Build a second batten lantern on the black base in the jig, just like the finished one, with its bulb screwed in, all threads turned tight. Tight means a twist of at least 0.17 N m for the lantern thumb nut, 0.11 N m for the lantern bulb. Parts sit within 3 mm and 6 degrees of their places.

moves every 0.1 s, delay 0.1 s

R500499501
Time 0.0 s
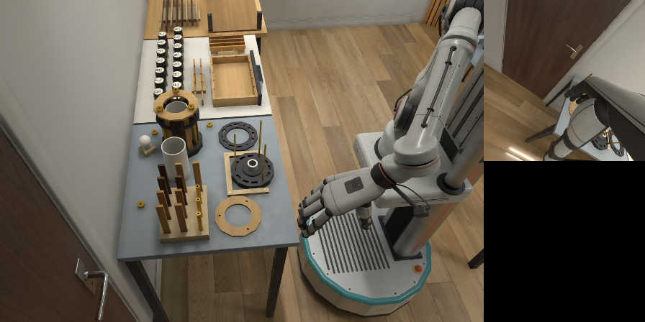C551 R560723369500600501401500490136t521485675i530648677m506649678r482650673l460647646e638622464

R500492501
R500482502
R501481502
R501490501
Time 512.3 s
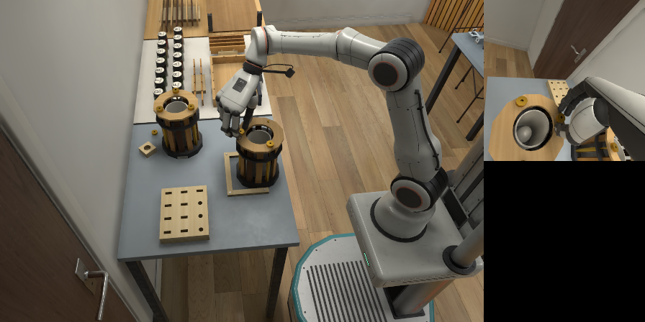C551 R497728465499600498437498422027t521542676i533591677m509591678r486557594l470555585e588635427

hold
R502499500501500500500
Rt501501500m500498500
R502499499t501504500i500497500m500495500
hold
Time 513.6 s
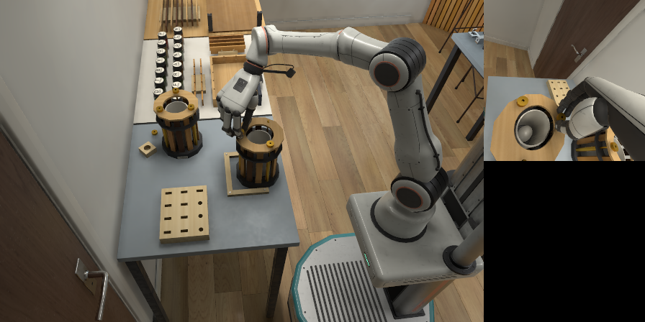C551 R498728465499600499437499423017t521549677i534585679m509588678r486557594l470555585e588634427

Rt504538484i496479492m499482492r500500496
Rt503531488i496483493m499487494r500500496l501501496
Rt502525491i497485495m500490496r500500496l501501496
Rr500500496
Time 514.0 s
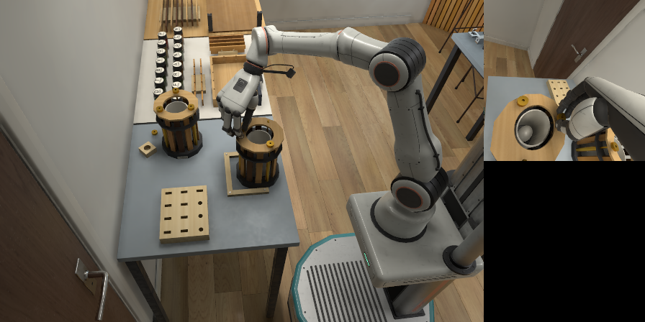C551 R498728465499600499437499423012t521551676i534584678m508585677r486557589l470556580e588634427

Rm500490496r500501496l500501497
Rt503528489i497484494m499489495r499501496l500501497
R500499499500501500500t504533487i496482493m499486494r499501496l500501497
R500499499500507500500t504536484i496480492m499485493r499501496l500501497
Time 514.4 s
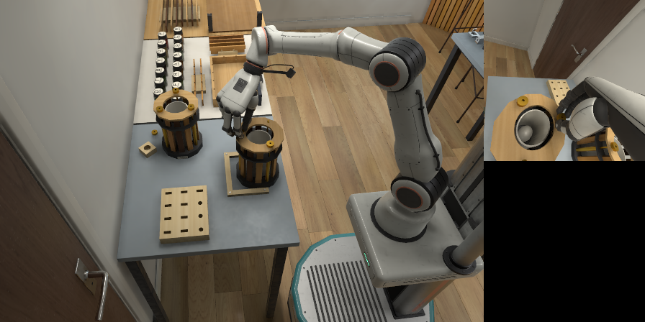C551 R498728465499600499437499423012t521551676i534583678m509585677r486558584l470557576e588634427

R501499499500514500500t504533487i496482493m500487494l500501497
R501499499501517500500t505536484i496480492m500485493r500502498l500501498
R500499499501518500500l500501499
R500499499501518501500t507533486i495483493m499486493r500502499l500501499
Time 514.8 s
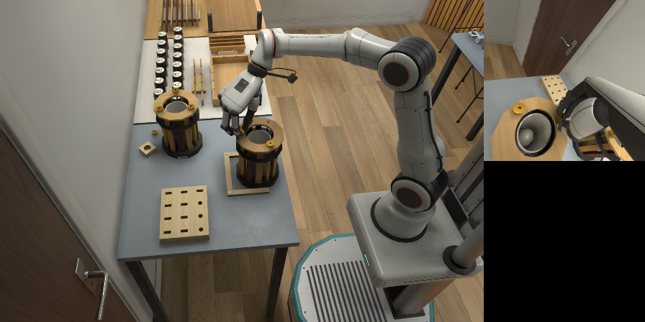C551 R498728465500600499422499437011t519551676i535582678m509585677r486559580l469559573e592632424

R500499499501517501500t507527490i495487495m499488495r499502498
R500499500501511501500t510531488i495486494m499486494
Rt512535486i496484494m499484493
Rt513537485i496483493m499483492r500501500
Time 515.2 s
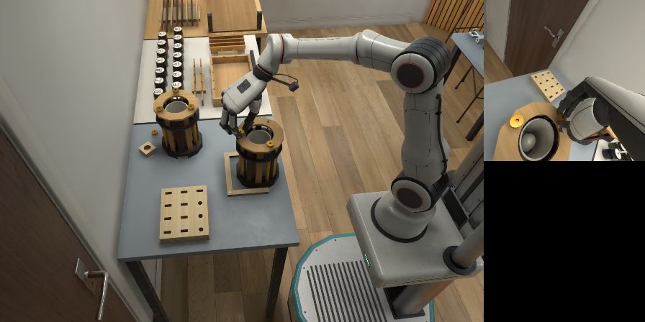C551 R498728465499600499412499453011t516551676i534581678m509586677r485561579l469560572e597629419

hold
R499499501500502500500t514536485
R499499501500508500500i496482493m498482492
R499499500501516500500
R499499500501520500500
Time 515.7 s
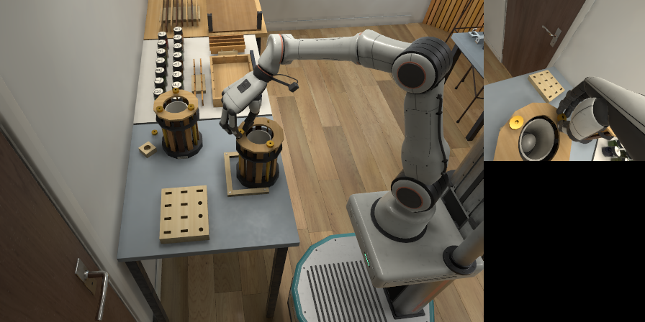C551 R498728465499600499410499457011t517551676i534581678m509586677r486561579l469560572e598628418

R499499500501520501500t514537485
R500499500501520501500
R500499501501520500500t515537484m500484493
R499499501501520500500
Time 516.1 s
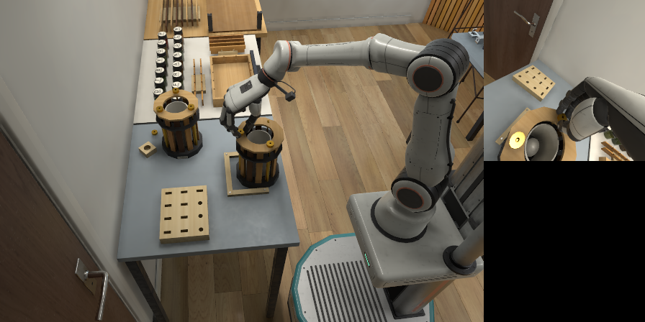C551 R498728465499600499401499485011t517551676i535581678m508585677r486561579l469560572e604626412

R499499501501520500500
R500499500501520500500t516537484m499483492
R500499500502519500500
R499499501502512501500t518537484m499482492
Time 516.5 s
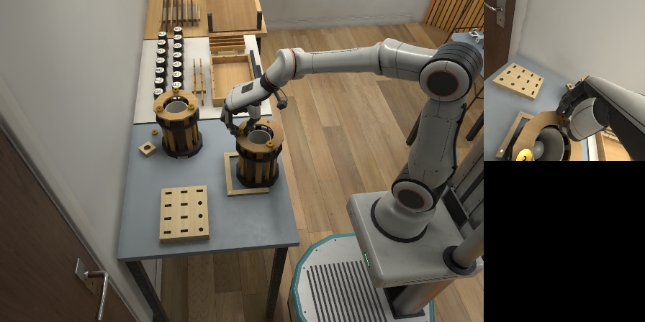C551 R498728464499600499401500514011t516551676i535580678m508586677r486561579l469560572e608624407

R499499502501505501500
Rt521538484i495483493
R500499502
Rt516529489i496487495m500486494
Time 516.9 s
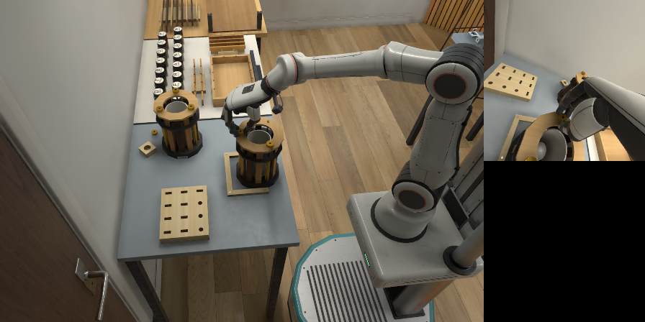C551 R498728464499600500403498524011t515551676i535580677m508586677r486561579l469560572e610624405

Rt506510497i499495498m500495498
Rt500499500i500501500m500501500
Rt500499500
Rt501499500i500502500m500502500
Rt501499500i500503500m500502500
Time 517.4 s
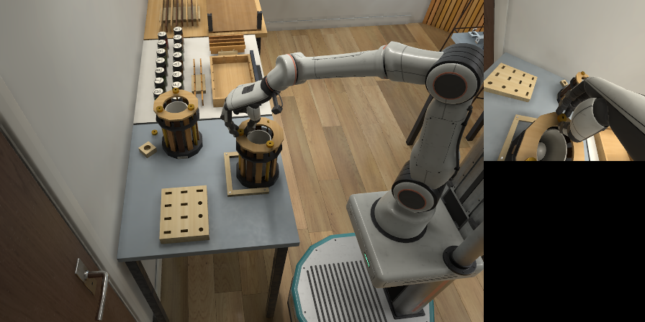C551 R498728464498600500403498524014t513549676i535581678m508588678r486561579l469560572e610624405

Rt502494500i500507500m500506500r500499502l500499502
R501500501500500499500t505491500i499510500m500507500l501496504
R501500500t506492500i498510500m500504500r500497508l501498506
Rt505497500i498505500m501500500r500498505l501498508
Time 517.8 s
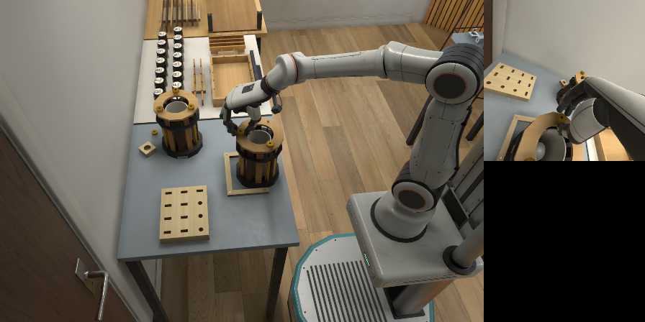C551 R498727465499600501403498525023t515545676i535587678m508592678r486561580l468559573e610624405

R501499499i499500500r500498509l501499507
Rr500499507l501499506
Rr500499506
Rl501500502
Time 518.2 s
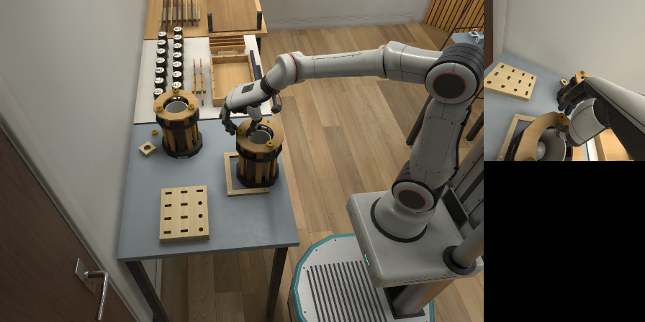C551 R498727465499600501403499524032t521540676i534593678m509593678r486558590l469556582e610624405

hold
Rr500500501
hold
R500500500
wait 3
R501478500
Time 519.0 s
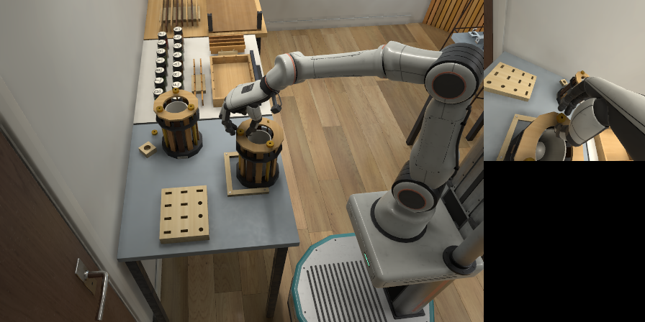C551 R498728465499600501403499524031t521540676i534592678m509593678r486557594l470556584e609624405

R501461500
R501468500
hold
hold
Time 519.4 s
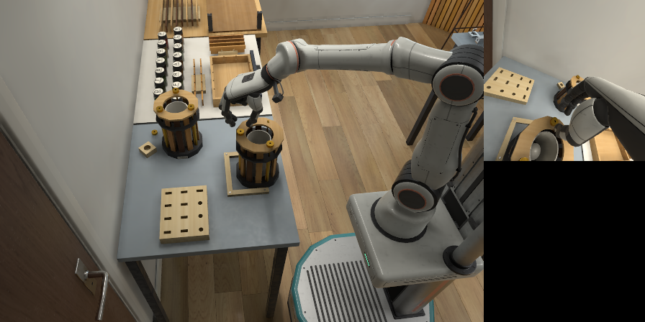C551 R498717465499600501403499524031t521540676i534592678m509593678r486557594l470556584e613623403

hold
hold
B500496500
B500490500
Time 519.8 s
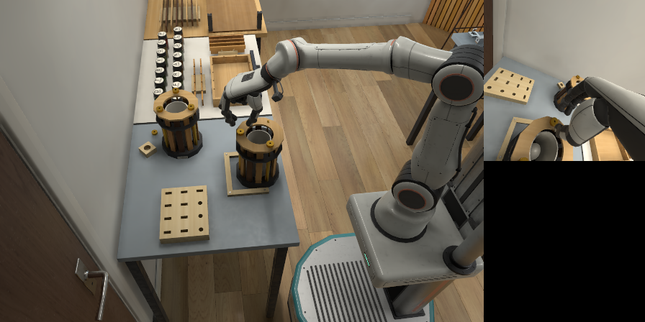C551 R497717465499600501403499524031t521540676i534592678m509593678r486557594l470556584e612623403

B500483500
B500475499
B501468499
B501462499
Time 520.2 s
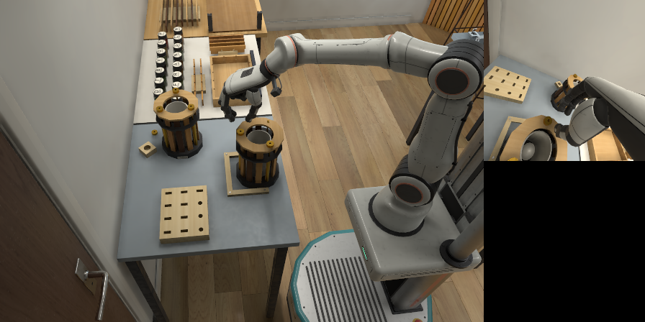C551 R497717472499600501403499525031t521540676i534592678m509593678r486557594l470556584e612623410

B501456499
B500450499
B501446499
B501441499
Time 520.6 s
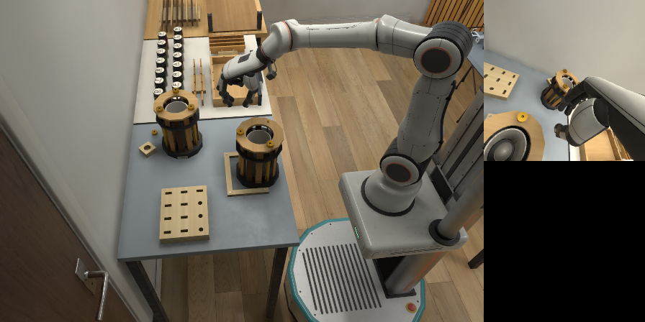C551 R494717491499600501403499525031t521540676i534592678m509593678r486557594l470556584e609623428

B501437499
B501433499
B501431499
B501429499
